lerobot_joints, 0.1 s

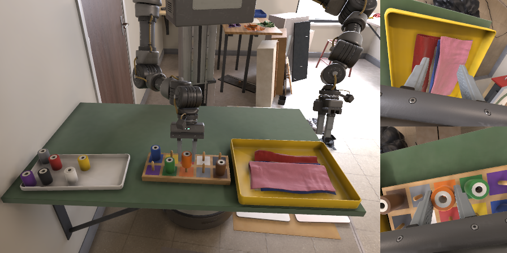R joints 11 9 -21 95 17 -84 22, 537 -249 90, 36 -13 -93, -31 -95 1, 35. L joints 71 40 -104 89 -37 -21 18, 598 252 138, 39 -20 -90, 84 -31 44, 50. Torso joints 945. Base. Camera 1175 -445 664, -79 26 -55, 30 95 1
{"right_j1.pos": 10.9, "right_j2.pos": 9.5, "right_j3.pos": -21.2, "right_j4.pos": 94.8, "right_j5.pos": 16.9, "right_j6.pos": -84.4, "right_j7.pos": 22.5, "right_grip.pos": 32, "left_j1.pos": 70.9, "left_j2.pos": 39.8, "left_j3.pos": -104.1, "left_j4.pos": 88.6, "left_j5.pos": -36.5, "left_j6.pos": -21.3, "left_j7.pos": 18.4, "left_grip.pos": 45, "t1.pos": 944.7, "forward.pos": 0.0, "left.pos": 0.0, "turn_left.pos": 0.0}

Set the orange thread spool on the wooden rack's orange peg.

{"right_j1.pos": 10.8, "right_j2.pos": 9.1, "right_j3.pos": -20.8, "right_j4.pos": 93.7, "right_j5.pos": 16.7, "right_j6.pos": -83.4, "right_j7.pos": 22.3, "right_grip.pos": 30, "left_j1.pos": 70.9, "left_j2.pos": 39.8, "left_j3.pos": -104.1, "left_j4.pos": 88.6, "left_j5.pos": -36.5, "left_j6.pos": -21.3, "left_j7.pos": 18.4, "left_grip.pos": 45, "t1.pos": 944.7, "forward.pos": 0.1, "left.pos": 0.0, "turn_left.pos": 0.0}
